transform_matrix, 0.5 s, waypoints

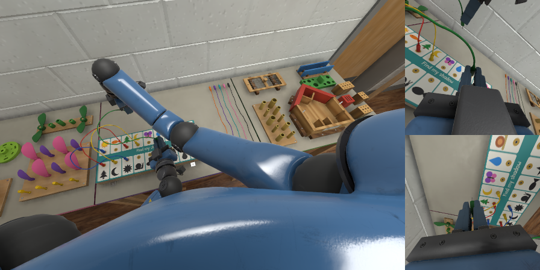R 562 227 219, 12 12 -99, -93 -35 -15, 11. L 395 113 189, 94 18 -28, 28 -88 38, 11. Base. Camera 92 -13 769, 45 -9 -89, -20 -98 0
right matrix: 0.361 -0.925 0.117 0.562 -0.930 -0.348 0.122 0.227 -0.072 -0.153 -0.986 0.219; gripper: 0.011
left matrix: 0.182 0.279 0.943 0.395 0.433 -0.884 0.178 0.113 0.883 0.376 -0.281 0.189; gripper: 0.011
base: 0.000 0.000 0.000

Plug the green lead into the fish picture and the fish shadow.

right matrix: 0.131 -0.991 0.000 0.483 -0.902 -0.119 0.416 0.333 -0.412 -0.054 -0.910 0.182; gripper: 0.000
left matrix: 0.312 0.506 0.804 0.393 0.296 -0.856 0.424 0.178 0.903 0.106 -0.416 0.126; gripper: 0.000
